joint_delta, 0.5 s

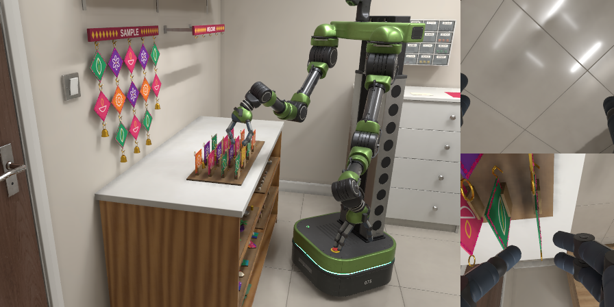R joints -30 42 78 -26 -79 -108, 719 131 921, 29 40 -87, -81 58 0, 31, tips 0 -24 145, 12 24 147, -12 24 147. L joints 41 32 52 -27 -114 -45, 442 594 633, 0 0 -100, -100 0 0, 126, tips 0 75 145, 12 -74 147, -12 -74 147. Torso joints 486. Base. Camera 1370 1629 1423, -36 -88 -32, -93 37 1

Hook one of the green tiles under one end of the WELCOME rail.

R498492491495517512501t500500500i500500500m500500500 L500500499500500500500 B500500500
